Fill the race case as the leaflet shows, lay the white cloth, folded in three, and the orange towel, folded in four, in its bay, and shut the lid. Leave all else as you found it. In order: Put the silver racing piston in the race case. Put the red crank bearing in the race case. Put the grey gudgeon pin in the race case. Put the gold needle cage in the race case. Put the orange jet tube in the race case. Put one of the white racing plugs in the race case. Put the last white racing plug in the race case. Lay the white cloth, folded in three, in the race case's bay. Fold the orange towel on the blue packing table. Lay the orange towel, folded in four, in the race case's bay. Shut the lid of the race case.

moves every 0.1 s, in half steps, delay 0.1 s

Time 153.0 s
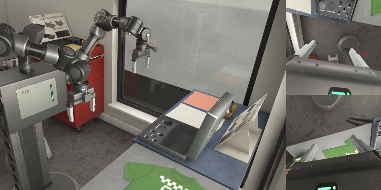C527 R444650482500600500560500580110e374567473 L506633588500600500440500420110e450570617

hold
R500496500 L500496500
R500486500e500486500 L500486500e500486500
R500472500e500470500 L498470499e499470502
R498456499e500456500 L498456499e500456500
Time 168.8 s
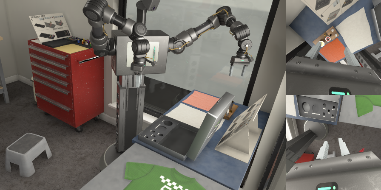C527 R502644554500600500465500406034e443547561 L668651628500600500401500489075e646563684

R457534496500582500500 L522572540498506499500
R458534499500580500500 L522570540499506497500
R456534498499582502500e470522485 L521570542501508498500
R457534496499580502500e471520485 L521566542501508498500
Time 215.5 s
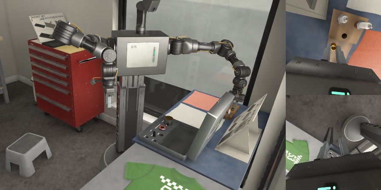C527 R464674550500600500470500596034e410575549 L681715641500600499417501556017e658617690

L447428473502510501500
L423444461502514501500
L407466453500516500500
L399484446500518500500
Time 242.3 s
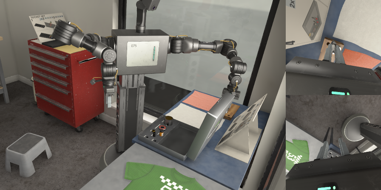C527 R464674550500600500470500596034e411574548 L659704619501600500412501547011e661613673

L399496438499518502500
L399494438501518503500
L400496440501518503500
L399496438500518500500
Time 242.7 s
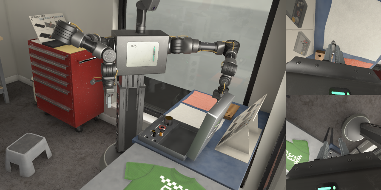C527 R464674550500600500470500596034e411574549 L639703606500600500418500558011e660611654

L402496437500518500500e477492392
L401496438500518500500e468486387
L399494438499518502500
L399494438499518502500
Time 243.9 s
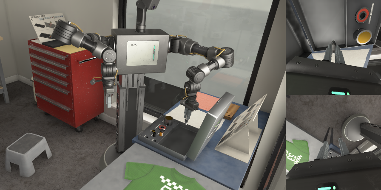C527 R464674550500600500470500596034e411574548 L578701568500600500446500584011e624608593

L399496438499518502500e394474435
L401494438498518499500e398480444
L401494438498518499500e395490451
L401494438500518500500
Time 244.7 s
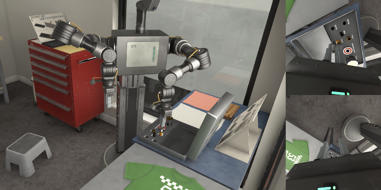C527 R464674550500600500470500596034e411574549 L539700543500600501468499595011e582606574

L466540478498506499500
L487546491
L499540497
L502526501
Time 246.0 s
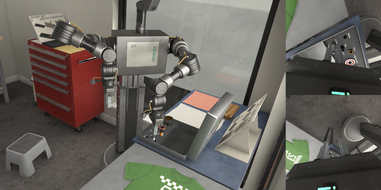C527 R464674550500600500470500596034e410574549 L532710539500600500472500596011e575614573

L510502503
L510502503
L510504503
L505506503
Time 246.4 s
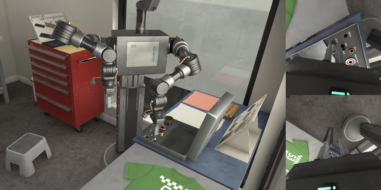C527 R464674550500600500470500596034e410574549 L534711540500600500472501596011e577614573

L502510501
L500512500
L500512500
L502510501
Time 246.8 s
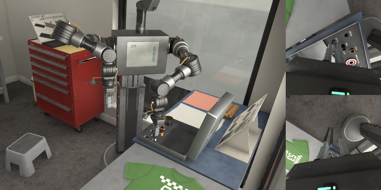C527 R464674550500600500470500596034e410574549 L534713540500600500472500596011e577616573

L502510501
L500512500
L500516500
L500520500502502501500e494508499
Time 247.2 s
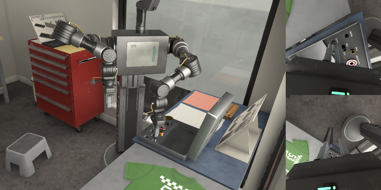C527 R464674551500600500470501596034e410574549 L534714540500600499472501596011e577617573

L500520500e494508499
L500518500e496510500
L501522503e499512502
L502524501
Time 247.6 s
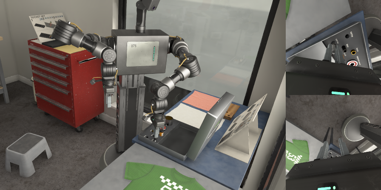C527 R464674551500600500470501596034e411574549 L534716540500600500472500596011e576617573

L502524501
L500524500
L500524500
L499526502500500500500
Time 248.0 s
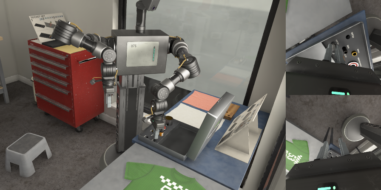C527 R464674551500600500470501596034e411574549 L534718540500600500472500596011e575618573

L501528503
L500502500
hold
hold
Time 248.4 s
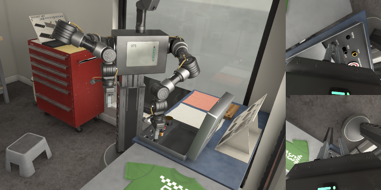C527 R464675550500600500470500596034e410575549 L534718540500600500472500596011e576618573

hold
hold
hold
L500500500500500500510
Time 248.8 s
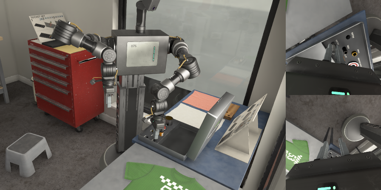C527 R464674550500600500470500596034e410574549 L534718540500600500472500596011e576618573

hold
hold
L499500502
L499490502
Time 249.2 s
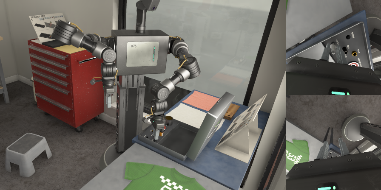C527 R464674550500600500470500596034e410574549 L534718540500600500472500596021e576618573

L501474503
L504452502
L507434504500498500500
L520428514500496500506
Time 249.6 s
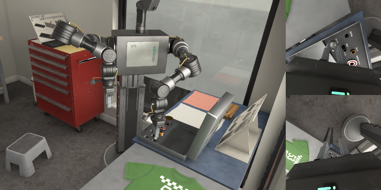C527 R464674550500600500470500596034e410574549 L535711540500600500472500596021e578612574

L541438530500492500500
L563460548500486500500e582462519
L584480561502482501500
L592494567502480501500
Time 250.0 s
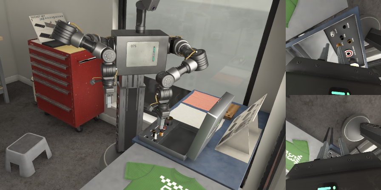C527 R464674550501600500470500596034e410574549 L544700547500600499465501594027e594605577

L593498568500480500500
L593500570501480498500
L593498570503480499500
L591498569502480501500e592494558
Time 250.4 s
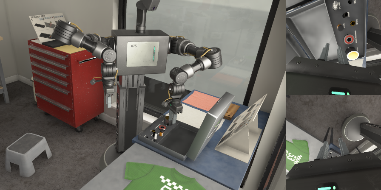C527 R464674550501600500470500596034e410574549 L563700561500600499452501588027e615605586

L593498570500480500500e591492564
L593500570500480500500e585498570
L593500570502480501500e584498578
L593498570503480499500
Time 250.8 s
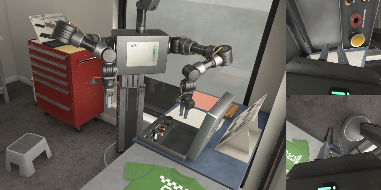C527 R464674550500600500470500596034e410575549 L582700575500600499440500580027e633604601

L593496568501478498500
L593498570500478500500
L593498570500480500500
L594498570500480500500
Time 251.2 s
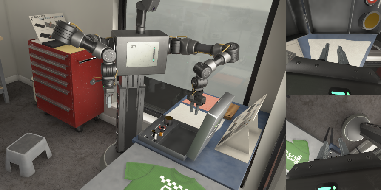C527 R464674550501600500470500596034e410575549 L601699589500600500429500570027e649605622

L593498568501480498500e554500615
L593498570501480498500e545502619
L591498569500480500500e536504624
L591500569500480500500e528512626
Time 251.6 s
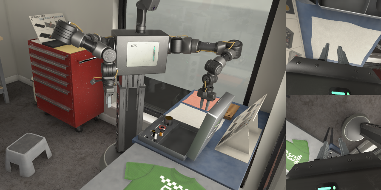C527 R464674550500600500470500596034e411574549 L620699603500600500420500560027e659606647

L593498568500480500500e519516626
L593498568501480498500
L593498570501480498500
L591498569501480498500
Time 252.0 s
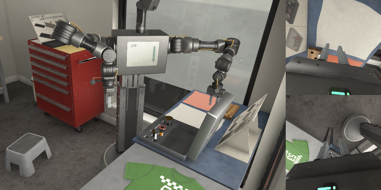C527 R464674550500600500470500596034e410574549 L639698617500600500412500547027e661610672

L590498566500480500500
L580502559500482500500
L564510546501486498500
L543518531501490498500
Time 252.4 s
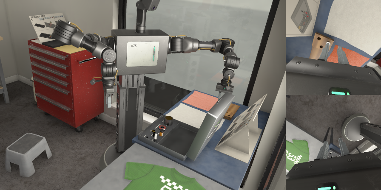C527 R464674550500600500470500596034e410574549 L656699630499600499407500536027e659614689

L522524514
L507520504
L502512501
hold
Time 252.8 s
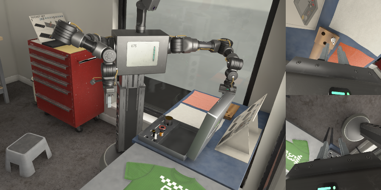C527 R464674550500600500470500596034e411574549 L660703633500600500405500533027e658615690

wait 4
L498498499
hold
hold
L498500499
hold
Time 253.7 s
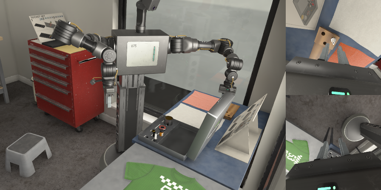C527 R464674550500600500470500596034e411574549 L660703633500600499405500533027e658615690

hold
L500514500
L500526500
L500536500
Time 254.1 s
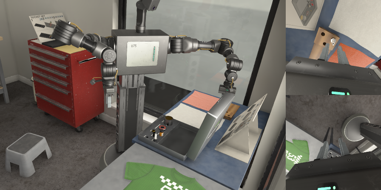C527 R464674550500600500470500596034e411574549 L660705633500600500405500533027e659615689

L500538500
L500540500
L500538500
L499534502
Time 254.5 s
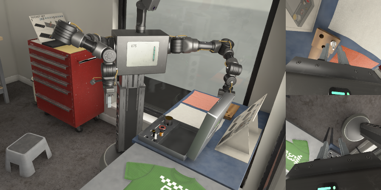C527 R464674550500600500470500596034e411574549 L660713632500600500405500533027e659615686

L500528500500500500500
L500516500
hold
hold
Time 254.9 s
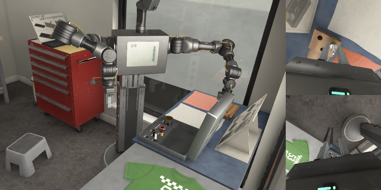C527 R464674550500600500470500596034e411574549 L660717633500600500405500533027e660616684

L500500500500500500479
L500500500
hold
hold
hold
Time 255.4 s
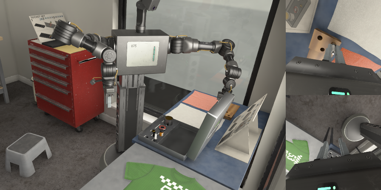C527 R464674550500600500470500596034e411574549 L660717633500600500405500533011e660616684

hold
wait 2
L500482500
L498464499
L496450498
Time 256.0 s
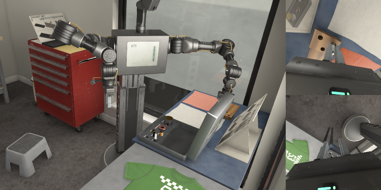C527 R464674550500600500470500596034e411574549 L660714632500600500405500532011e659616686

L489448495500502500500
L471456483500504500500
L450468470500508500500
L427482454502514501500
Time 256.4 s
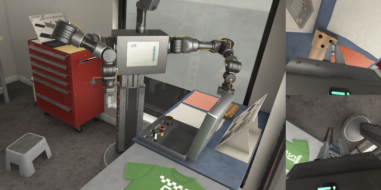C527 R464674551500600500470500596034e411574549 L655705629500600499406501535011e659614685

L410492443502516501500
L401496438500518500500
L398496439500518500500
Re502500501 L400496440499518502500e496486384
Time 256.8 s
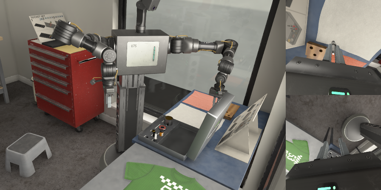C527 R464674550500600500470500596034e411574549 L636704617501600500411501546011e661612666

L400496440499518502500
L401494438499518502500
L401494438500518500500
L401496438500518500500
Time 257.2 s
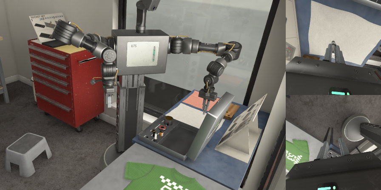C527 R464674550500600500470500596034e411574549 L615703605500600500418500557011e657610641

L399496438500518500500e446492367
L400496440502518501500e438490374
L400496440499518502500e429490383
L400496440499518502500e424498394
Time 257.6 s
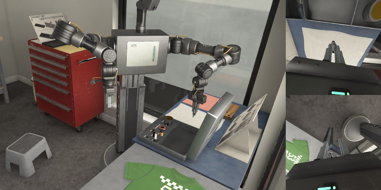C527 R464674550500600500470500596034e411574549 L595702592500600500426500567011e645608614

L401494438499518502500e420498401
L401494438500518500500e409486405
L399494438500518500500e402472410
L400498440500518500500e399484421
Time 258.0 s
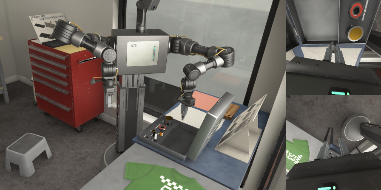C527 R464675550500600500470500596034e411574549 L574702580500600501435500576011e626606595

L401492438499518502500e403490435
L401494438499518502500e404496442
L401496438500518500500
L400496440498518499500
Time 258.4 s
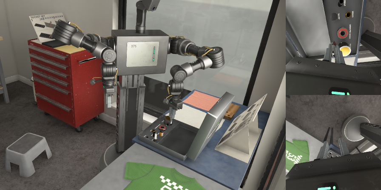C527 R464674550500600500470500596034e411574549 L554701567500600501446499584011e606605582

L400496440497518501500
L401496438499518502500
L403496439500516500500e395498473
L409496445498516499500e394498480
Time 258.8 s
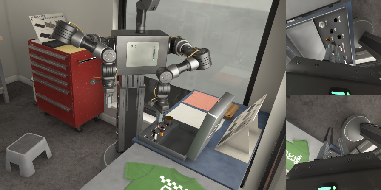C527 R464674550500600500470500596034e411574549 L534700555500600501456499590011e585605575

L418502449497514501500e408502487
L440520463497510501500
L466540478500506500500
L488546492
